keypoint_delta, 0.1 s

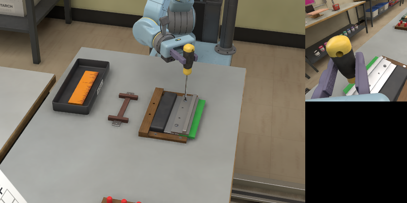R 108 735 1265, 53 5 -85, -85 -1 -53, 30. Camera 903, 1 57 82, 100 -3 0

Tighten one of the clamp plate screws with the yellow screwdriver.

R495501495485499492537499522
